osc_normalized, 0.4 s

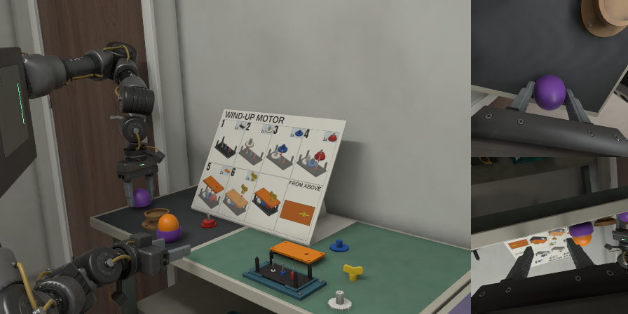R 434 -70 830, 71 68 -17, -69 72 0, 66. L 367 316 826, 0 0 -100, -82 -58 0, 58. Camera 404 -1105 1271, 17 96 -23, 98 -18 -6

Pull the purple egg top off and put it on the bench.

[0.001, 0.001, 0.000, 0.000, 0.000, 0.000, -0.19, -0.001, 0.000, -0.060, 0.001, 0.005, -0.002, -0.26]
